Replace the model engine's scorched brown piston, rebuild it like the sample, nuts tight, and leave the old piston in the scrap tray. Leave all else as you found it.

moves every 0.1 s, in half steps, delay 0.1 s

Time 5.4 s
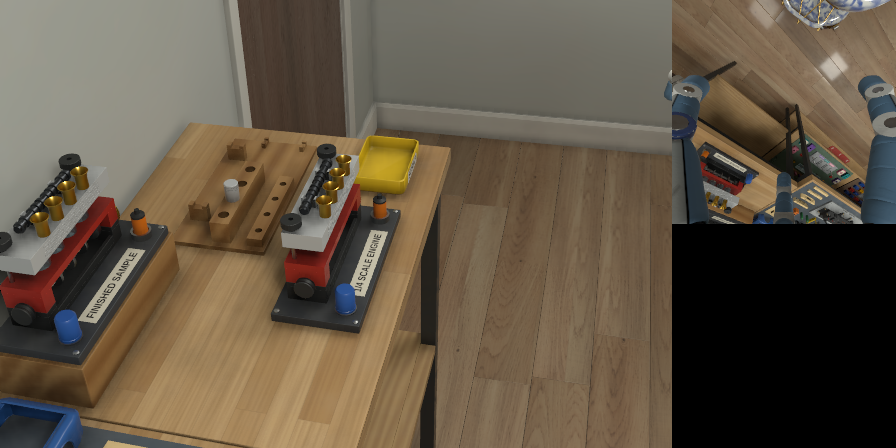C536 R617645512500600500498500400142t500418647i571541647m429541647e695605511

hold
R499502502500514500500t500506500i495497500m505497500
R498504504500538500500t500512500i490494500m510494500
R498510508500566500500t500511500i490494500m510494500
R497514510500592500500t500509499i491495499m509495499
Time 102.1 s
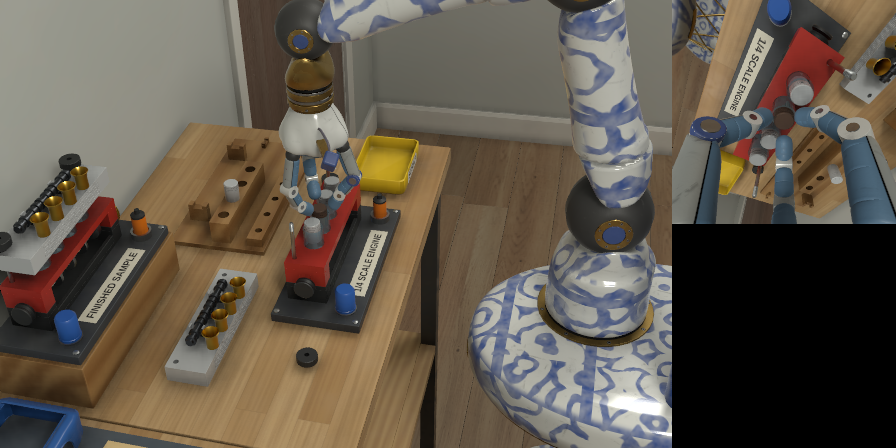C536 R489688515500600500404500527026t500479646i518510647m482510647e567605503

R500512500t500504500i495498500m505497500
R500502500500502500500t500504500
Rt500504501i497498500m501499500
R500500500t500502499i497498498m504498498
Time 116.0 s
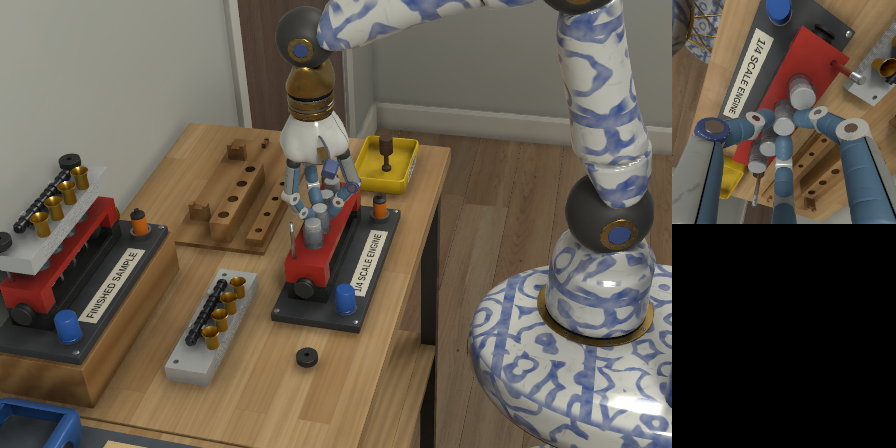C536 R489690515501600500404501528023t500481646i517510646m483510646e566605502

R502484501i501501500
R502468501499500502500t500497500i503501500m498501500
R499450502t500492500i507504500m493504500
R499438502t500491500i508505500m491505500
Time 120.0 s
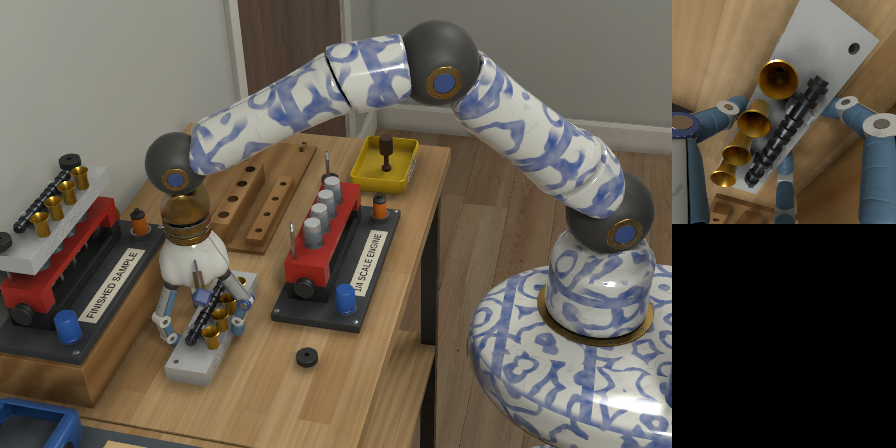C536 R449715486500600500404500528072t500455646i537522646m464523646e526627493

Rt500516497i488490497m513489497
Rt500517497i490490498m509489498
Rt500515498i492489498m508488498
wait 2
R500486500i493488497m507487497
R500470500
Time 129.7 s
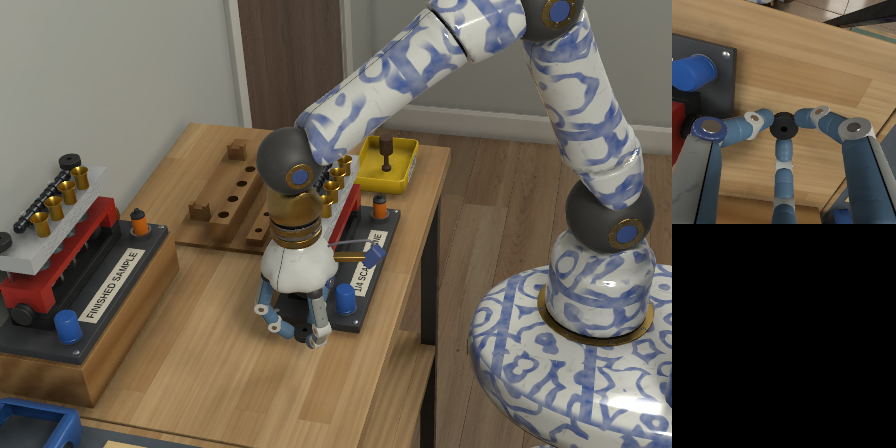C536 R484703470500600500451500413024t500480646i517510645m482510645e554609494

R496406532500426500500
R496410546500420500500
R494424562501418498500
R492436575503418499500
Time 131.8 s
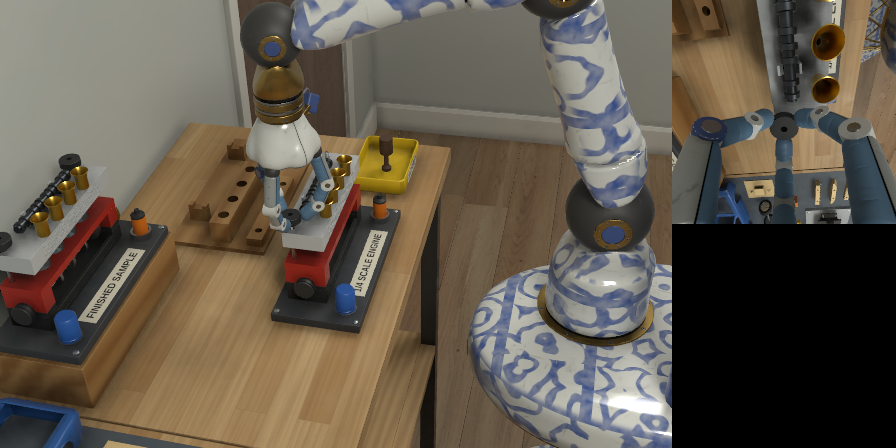C536 R480682499500600500563500422024t500480646i517510645m482510645e560606503

R500502500500568500500
R500502500500584500500
R500502500500582500500
R500502500500552500500i492498497
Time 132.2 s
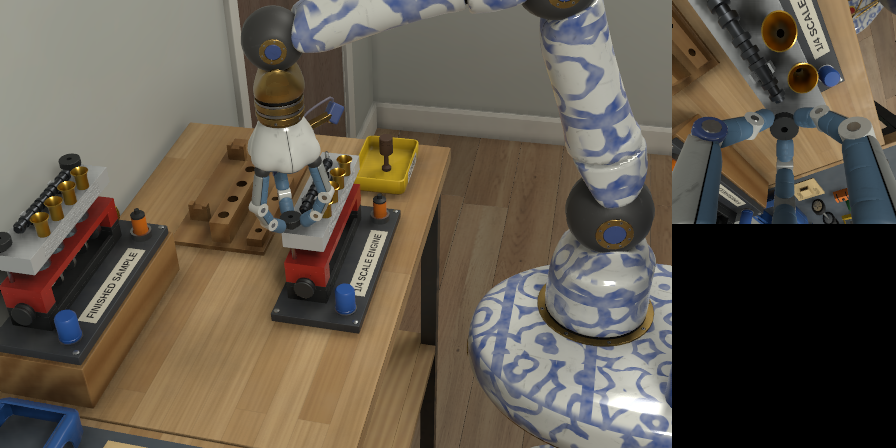C536 R480683499500600500519500402023t500481646i518509645m483511645e560606502

hold
R500502500500504500500
hold
hold
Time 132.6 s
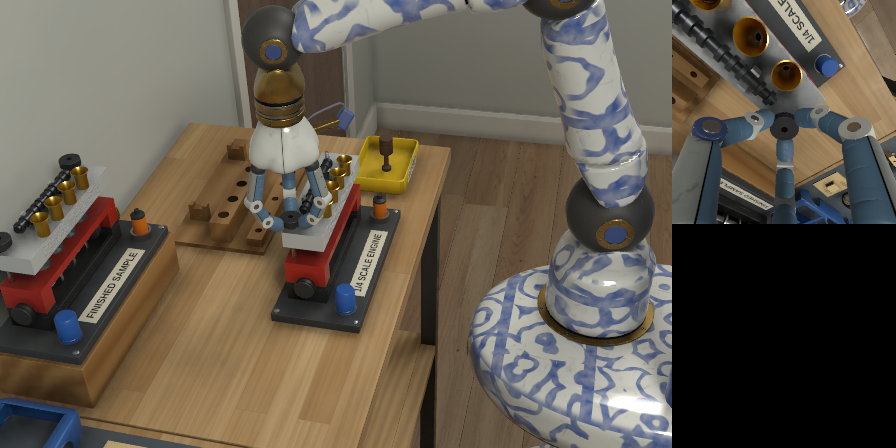C536 R480683499500600500503500400023t500481646i517510645m483511645e560606502

Rt500504499i494498498m505496498
Rt500501499i498499499m502499499
Rt500499500i501500500m499500500
Rt500499500i501501500m499501500
Rt500498500i501501500m498501500
Ri501501500
R500498500
R500492500500496500500t500499500
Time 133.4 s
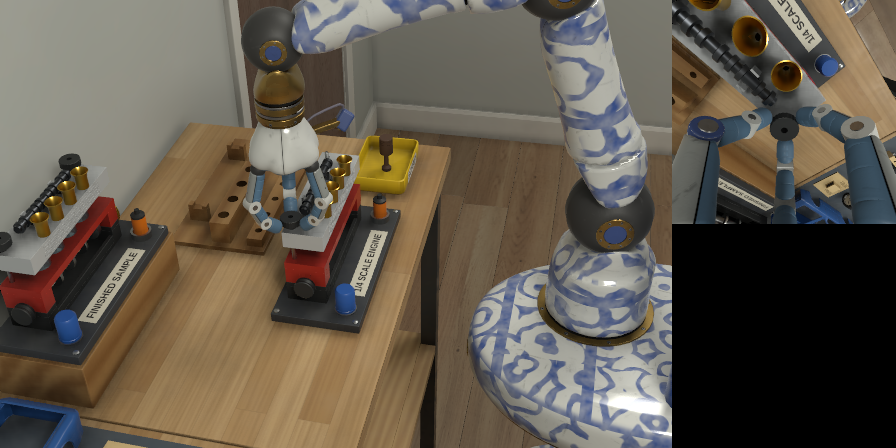C536 R480683499500600500503500400029t500478646i520511645m481512645e560606502

R500486500500492500500t500498501i501501501m499500501
R500480500500490500500t500497501i502502501m498500501
R500478500500486500500t500501501i499500501m499499501
R500484500500460500500t500504500i494497500m505496500
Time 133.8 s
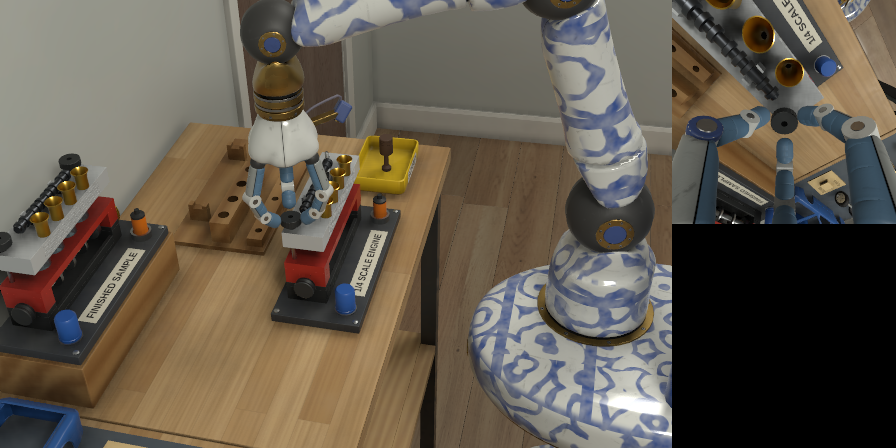C536 R480680499500600500509500400032t500476646i521512646m480512646e560606502

R500494500500432500500t500505500i494497500m508495500
R499500502500418500500t500505500m504498500
R500500500500416500500t500505500i496498500m504498500
R500500500500416500500t500501500i499499500m501499500
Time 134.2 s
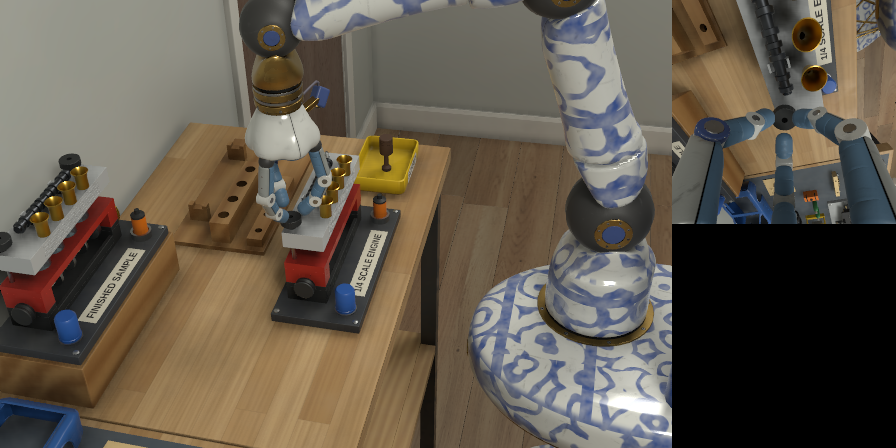C536 R480679499500600500556500417019t500482647i515509646m485509646e561606503

R502500501500418500500t500506497i492495496m508495496
R500500500500418500500t500502500i498499500m501499500
R500500500500422500500t500506498i493496497m507496497
R500510500500450500500t500512494i486492491m514492491
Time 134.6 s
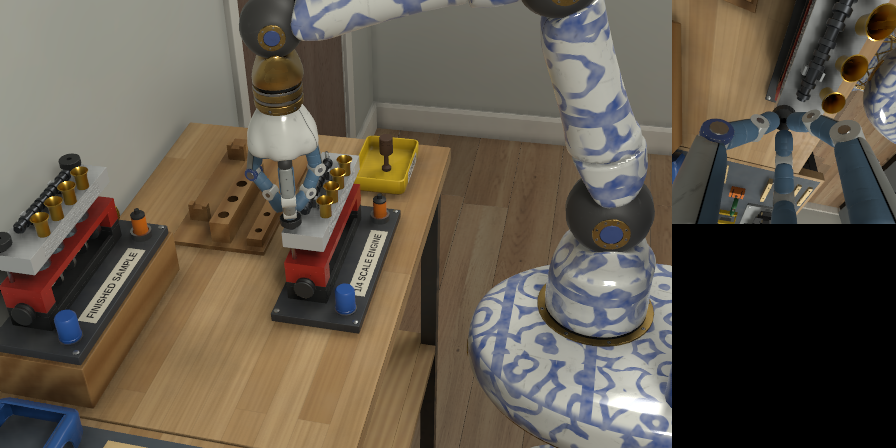C536 R480679499500600500593500464010t500486646i511506645m489506645e560606503

R502518501500488500500t500501500i499500500m501500500
R500514500500546500500t500495503i506504504m494504504
R500508500500594500500t500493504
R499508502500618500500t500493504
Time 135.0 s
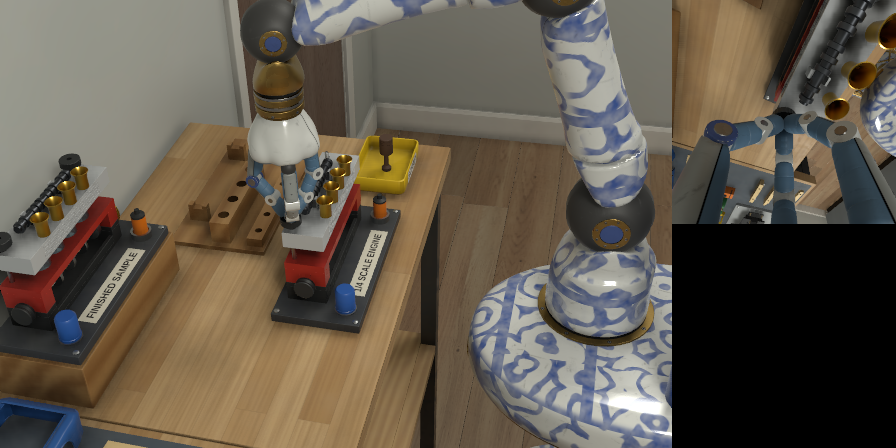C536 R480680499500600500590500456002t500491644i508504644m493505644e560606503

R500510500500624500500t500492504i506504503m493503503
R500510500500624500500t500491505i507505504m493503504
R500510500498622499500t500490505i507506504m492503504
R501510503498620499500t500489505i507506504m491503504
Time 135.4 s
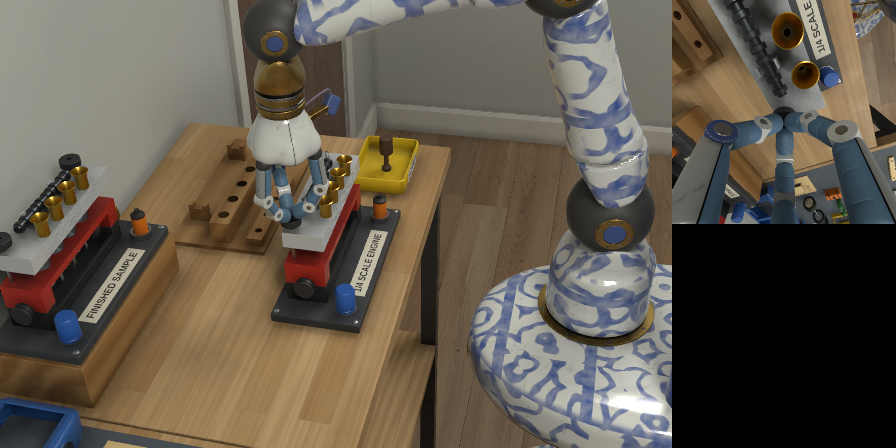C536 R480680499499600500522500403005t500490645i509504645m491506645e561606502

R501512503499622497500t500489505i507507504m491504504
R500512500499622497500t500488505i508506504
R500512500500624500500t500488505i508506504m491504504
R501512503500622500500t500487505
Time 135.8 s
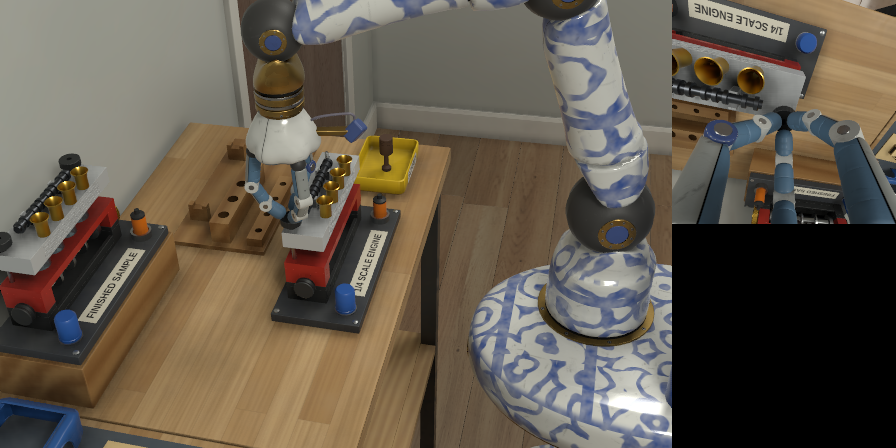C536 R480680499499600500438500421009t500488646i511506646m489506646e561606502

R501514503498622499500i507506504
R499514502498622499500t500488504
R500514500499622497500t500504498i507505504m492503503
R500514500499622497500t500508497
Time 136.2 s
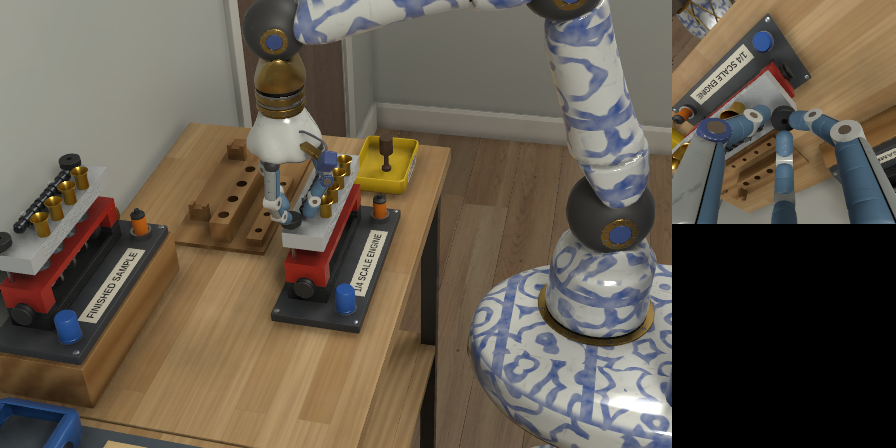C536 R480680499499600500400499499019t500476650i512507646m488507646e561606501

R499514502500622500500t500508497
R499514502500620500500
R499514502499622497500m492503504
R500514500499624497500
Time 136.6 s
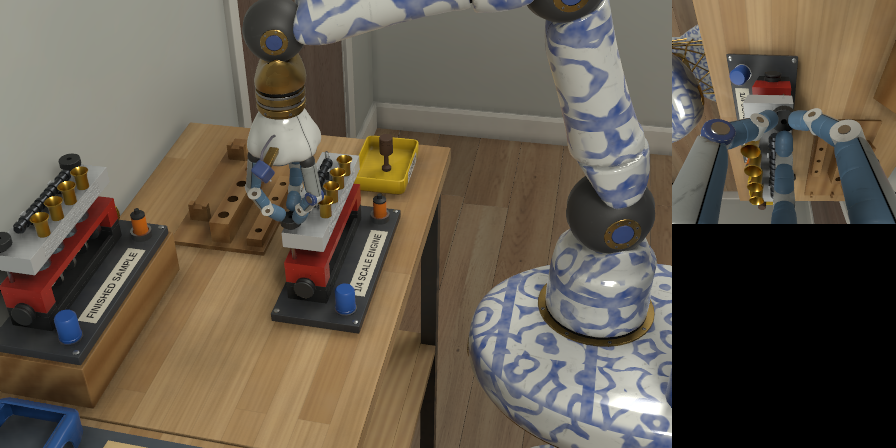C536 R480680499499600500435499576013t500485647i512507646m488507646e561606500

R500514500501624498500i508506504
R500514500500624500500
R499514502500622500500m491503504
R499514502498622499500
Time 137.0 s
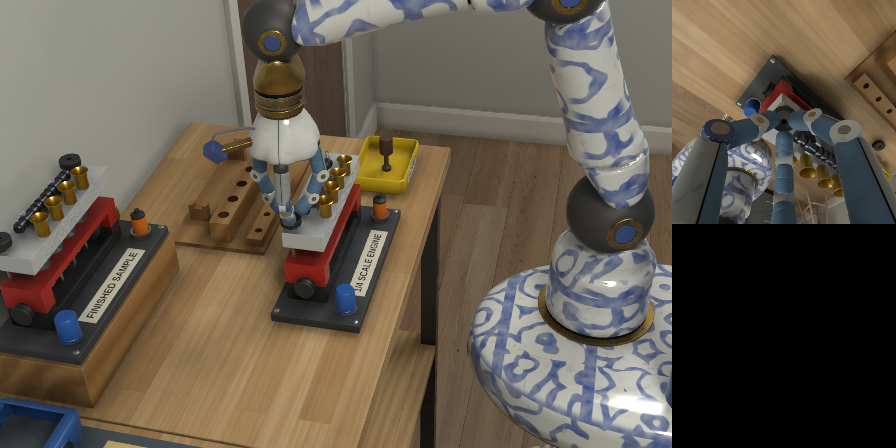C536 R480680499499600500519500598013t500485647i512507646m488507646e561606499

R499514502498622499500i508507504
R500514500500622500500
R500514500500614500500
R500514500500574500500
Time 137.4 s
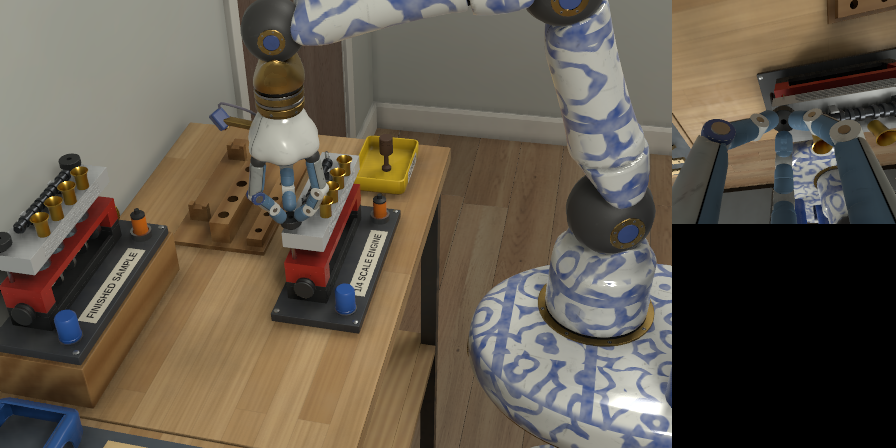C536 R480680499500600500588500547013t500485647i512507646m488507646e561606498

hold
R499514502501506498500
hold
Ri509507505
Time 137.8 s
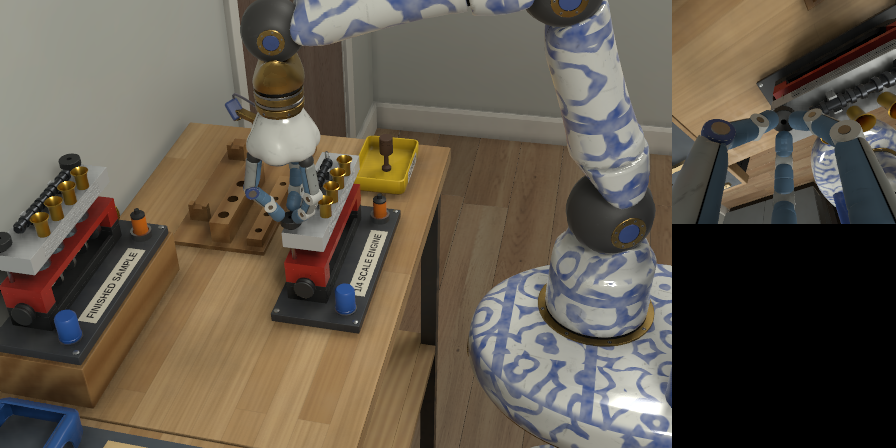C536 R480680499500600500596500527013t500485647i512507646m487507646e560606498

hold
R500512500
R500504500m492504504
R500494500500494500500
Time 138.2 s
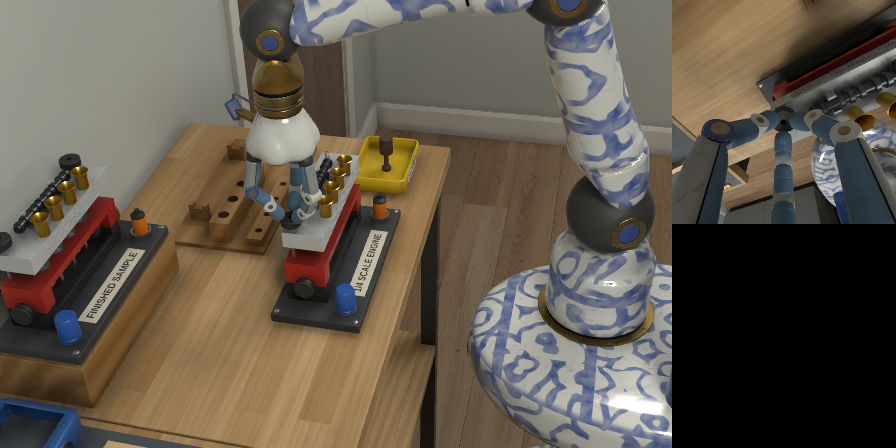C536 R480680499500600500596500527015t500485647i514510648m486507647e560606498

R500492500500452500500i498498499m493504504
R501496498500406500500i494495496m501501500
R500500500500384500500i493495496m506498497
R500500500498380499500m507497497
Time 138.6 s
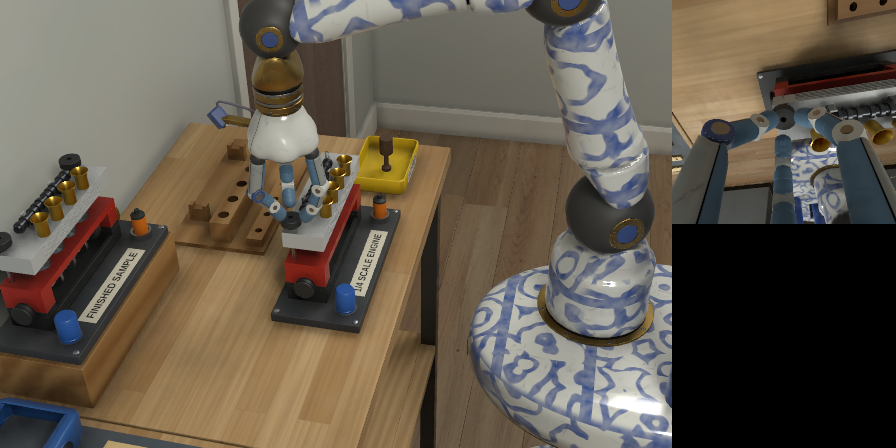C536 R480679499500600500574499567020t500485647i515510648m481510650e561606498

R500500500498380499500i498498499m505498498
R500500500500380500500
R500500500500382500500
R500500500500380500500
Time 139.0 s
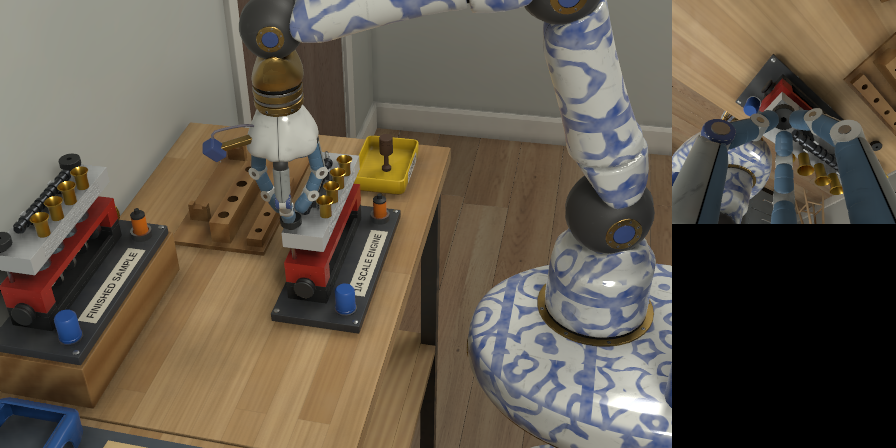C536 R480679499500600500495500600014t500485647i513507647m487508647e561606499

R499500502500380500500
R500500500500380500500
R500500500500380500500
R500500500500380500500e499502497
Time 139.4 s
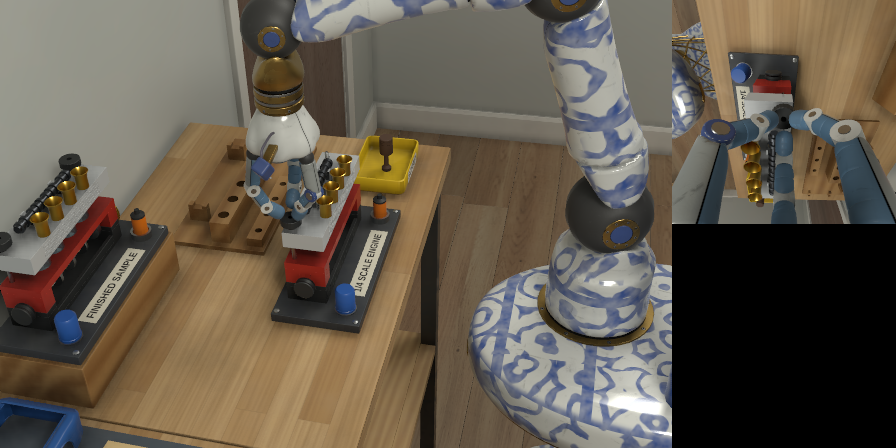C536 R480679499500600500419500558014t500485647i513507647m487508647e561606500

R500500500501380498500
R500500500501380498500
R501500503500380500500
R502500501500380500500
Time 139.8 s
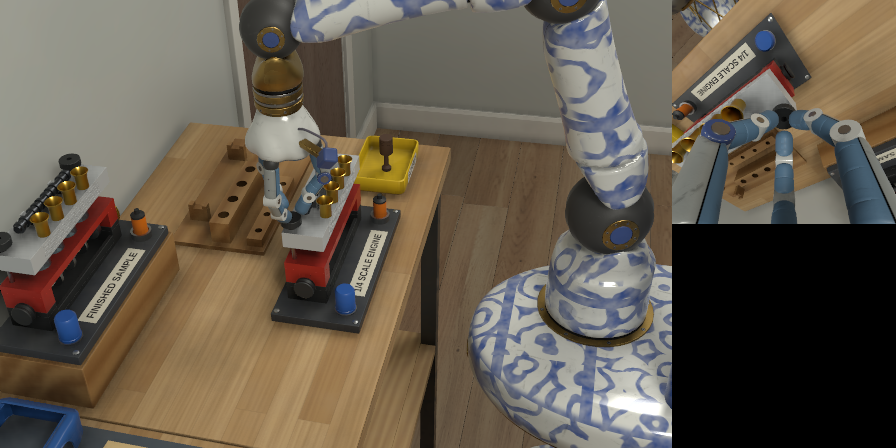C536 R480679499500600500404500474014t500485647i513507647m487508647e561606500

R501500498500380500500
R500500500501382498500
R500500500501380498500
R500500500500380500500
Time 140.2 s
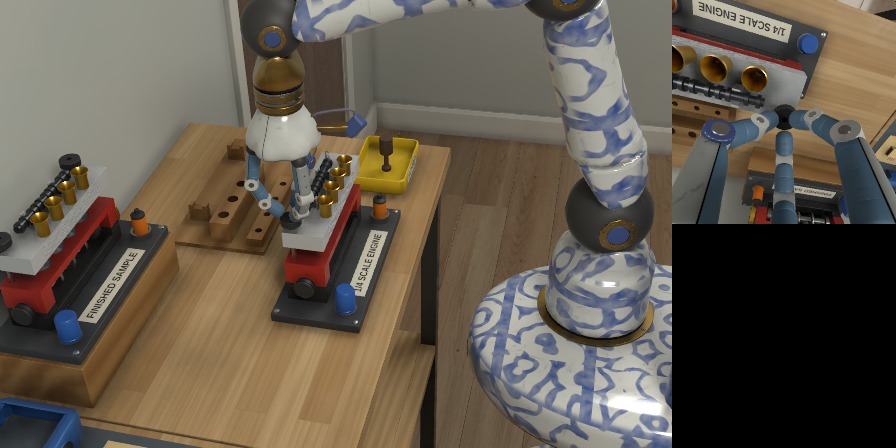C536 R480679499500600500460500409014t500485647i513507647m487508647e561606501

R499500502500380500500
R500500500500378500500
R500500500500380500500
R500500500500380500500
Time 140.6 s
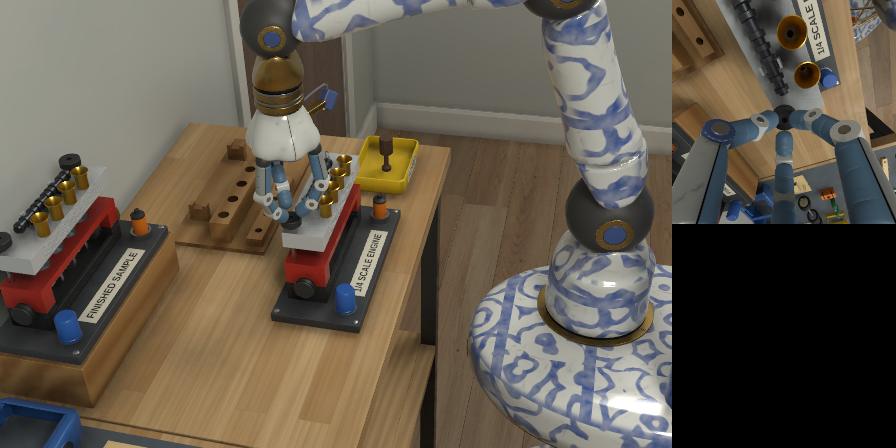C536 R480679499500600500547500412014t500485647i513507647m487508647e561606502

R500498500500382500500
R500500500500388500500
R500510500500430500500
R500520500500482500500
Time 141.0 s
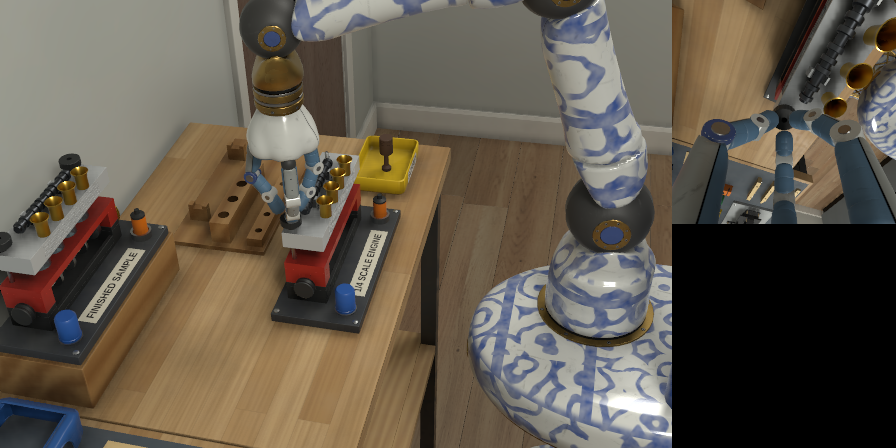C536 R480679499500600500596500474014t500485647i513507647m487508647e561606503

R500514500500546500500
R499514502500594500500
R499512502500616500500i499502501
R499512502500624500500m499500501
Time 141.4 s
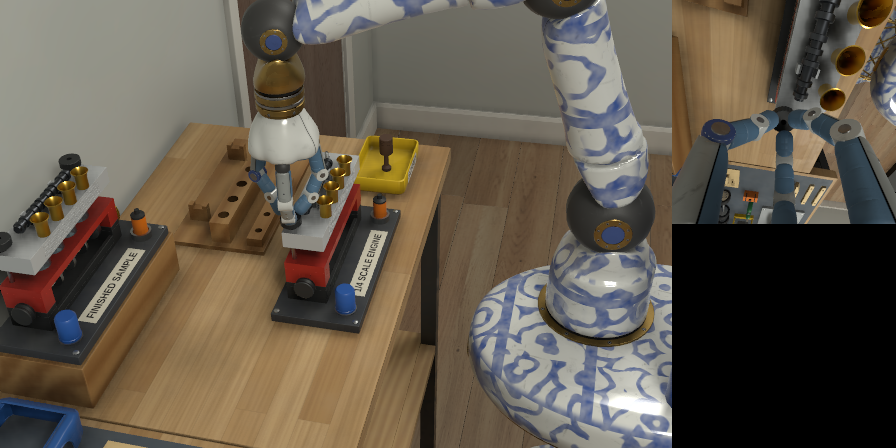C536 R480680499500600499578500438013t500485647i513506646m488507646e561606503

R497512501500624500500i500503501
R497512501501622498500
R497512501501624498500m498499501
R499512502500622500500i499503501
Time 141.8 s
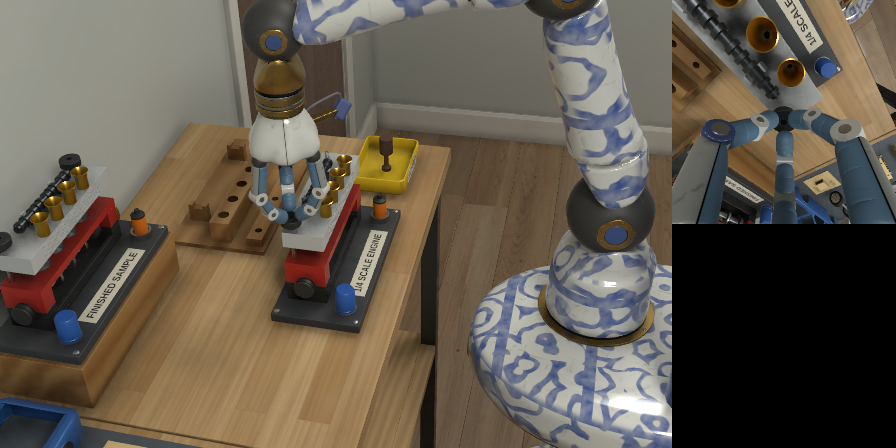C536 R480680499500600500501500400013t500485647i513506646m489508646e561606502

R499512502500622500500
R499512502501622498500i499504502
R499512502501622498500
R499512502500622500500m497500502
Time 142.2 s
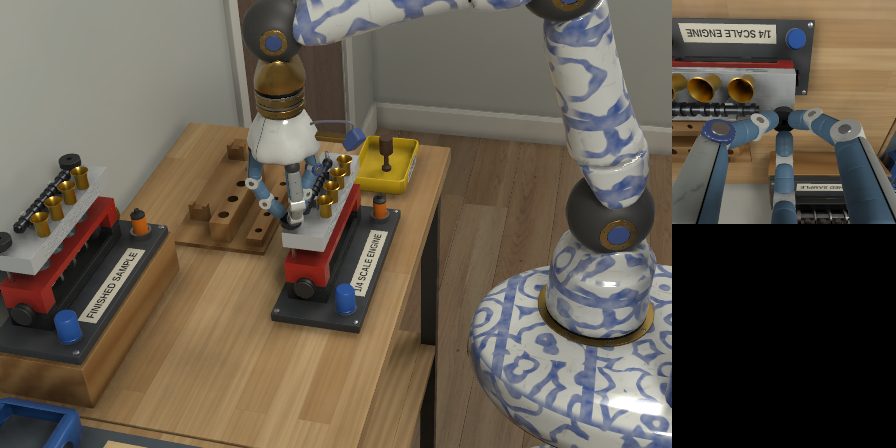C536 R480680499500600500423500437013t500485647i513506646m488507646e561606501

R499512502500624500500
R499512502501624498500i500505502
R500514504499624497500
R501514503498620499500
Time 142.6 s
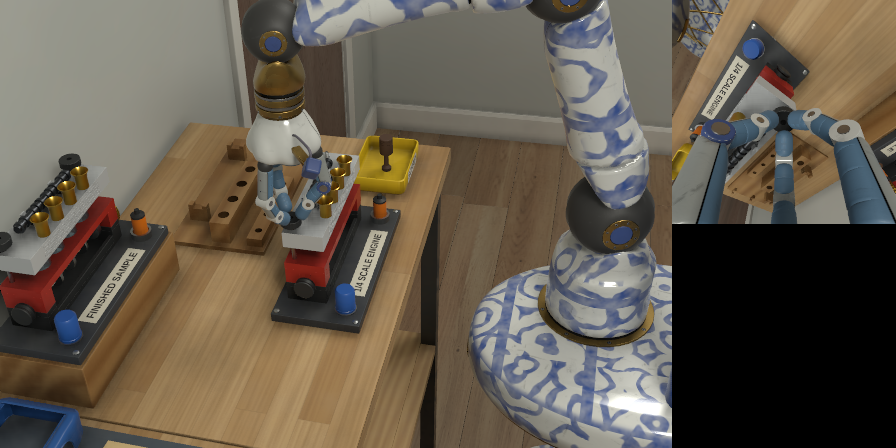C536 R480680499499600500402499521012t500485647i512506646m488507646e561606500

R501514503500622500500
R501514503501624498500i500506502
R501514503499622497500m496500502
R501514503499620497500
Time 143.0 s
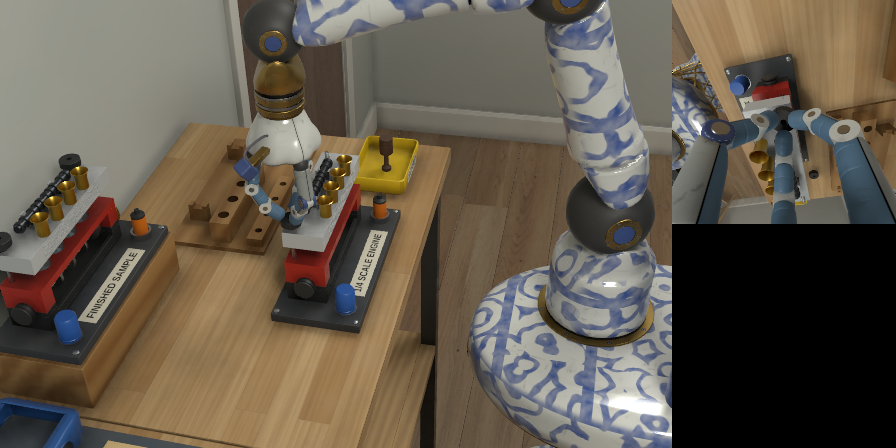C536 R480680499499600500455499589012t500485647i512506646m488507646e561606499

R502514501499622497500m496501502
R500514500500624500500i501507502
R500514500500624500500
R502514501498622499500
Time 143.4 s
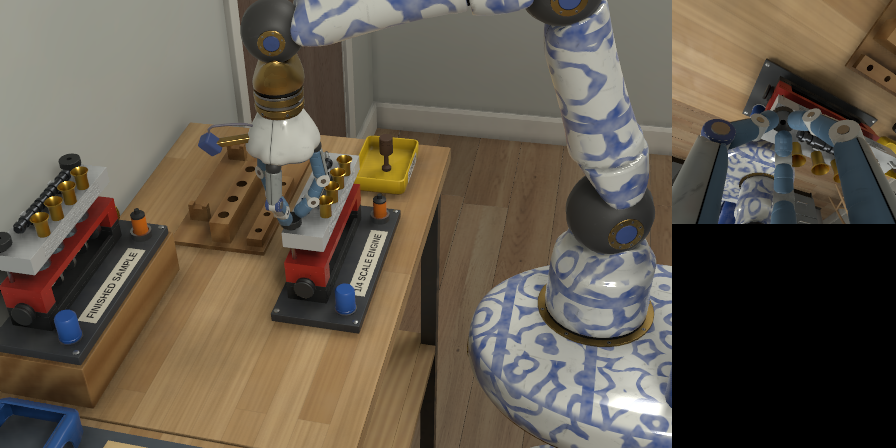C536 R480680499499600500540500592012t500485647i512507646m488507646e560607499

R500514500498624499500
R500512500500616500500m496502503
R500512500500574500500i502506503
R500514500500528500500i503505503e498500490
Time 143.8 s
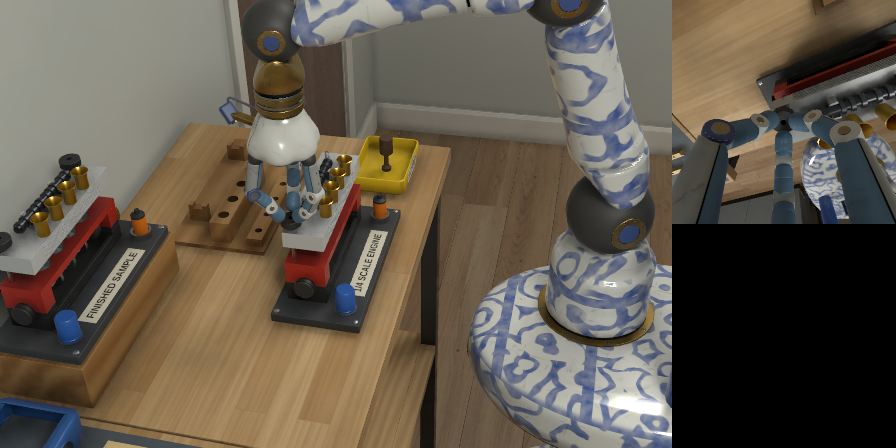C536 R480680499500600500595500532012t500485647i511508646m488507646e561607498

hold
hold
R500514500
R500512500i504505503m495502503
R500502500
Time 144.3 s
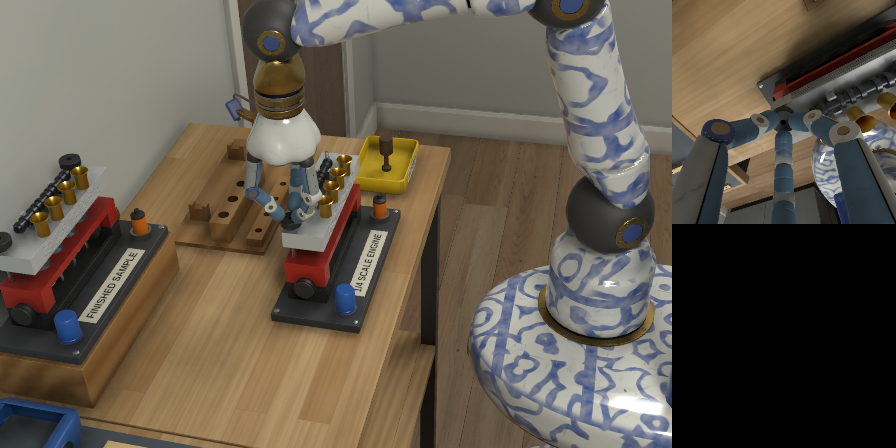C536 R480680499499600500596500527012t500485647i511508647m488507646e561606497

R500494500499492497500m495503503
R500494500500452500500i504503501
R500496500500408500500i500497498m499501500
R500498500500386500500i498496498m503499498
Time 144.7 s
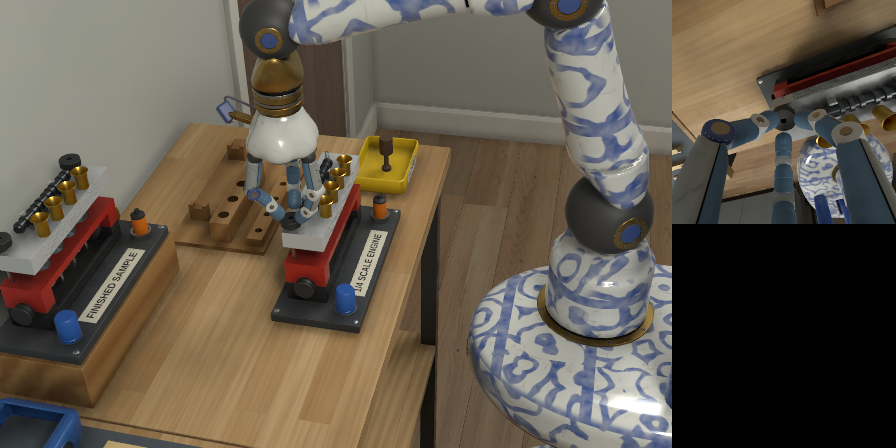C536 R480679499500600500587500550019t500485647i515512649m484509649e561607497

R500500500500382500500
R500498500500380500500i499498499m503499498
R500498500500378500500
R500500500500382500500
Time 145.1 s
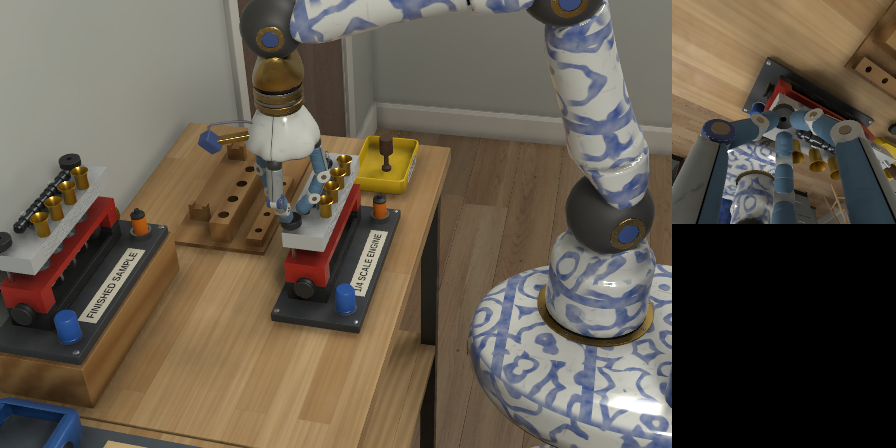C536 R480679499500600500516500599014t500485647i513508647m487508647e561606498

R502500501500382500500
R500500500500382500500
R500502500501380498500
R500502500501380498500
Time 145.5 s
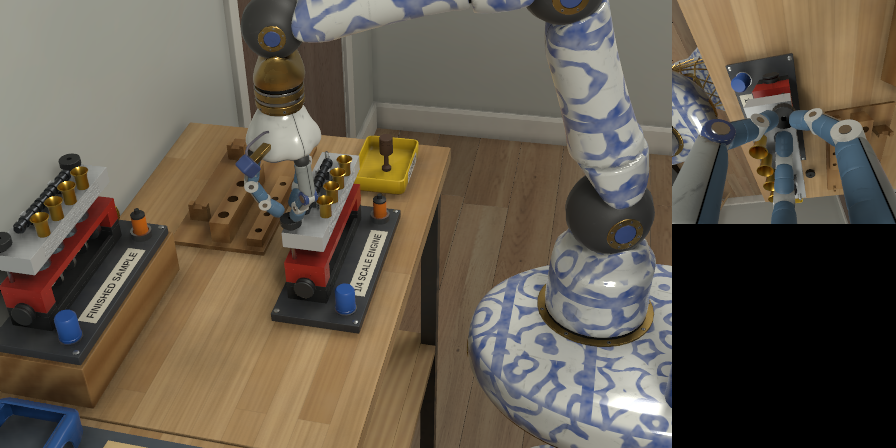C536 R480679499500600500433499575014t500485647i513507646m487508646e561606499

R500500500500382500500
R500500500500380500500
R500500500501380498500
R499500502501380498500
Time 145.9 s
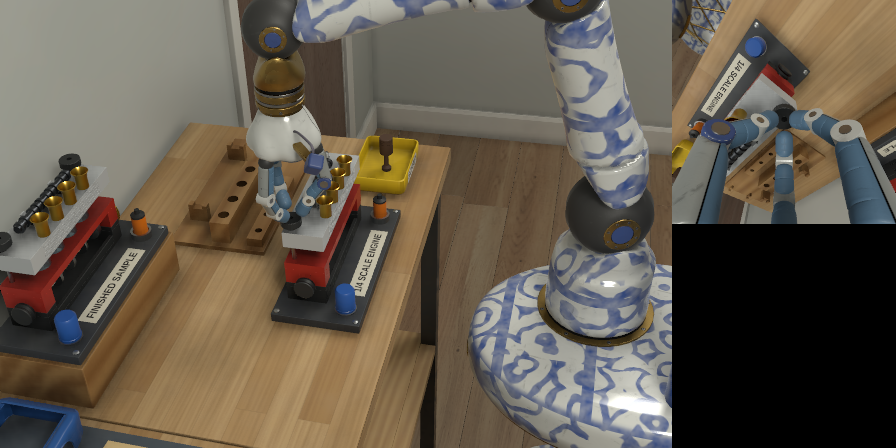C536 R480679499499600500400500496014t500485647i513507646m487508646e561606500

R500500500498380499500
R500500500498380499500
R500500500500380500500
R500500500500380500500
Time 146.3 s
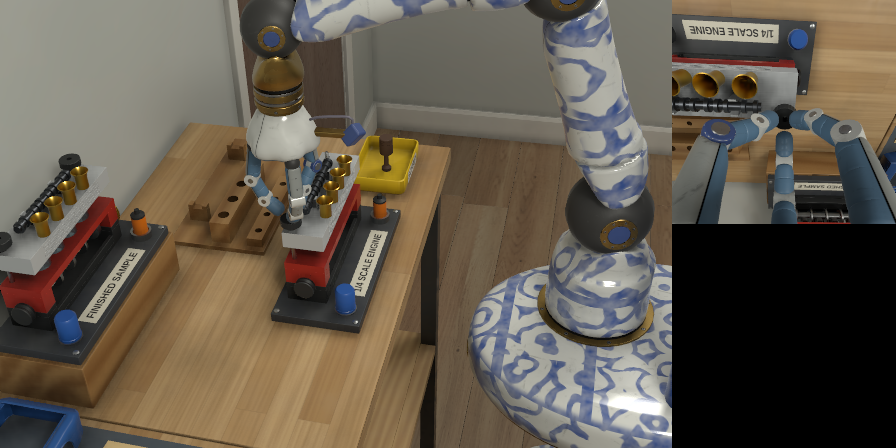C536 R480679499500600500441500419014t500485647i513507646m487508646e561606501

R500500500500382500500
R500500500500380500500
R500498500502382501500
R502498501502380501500
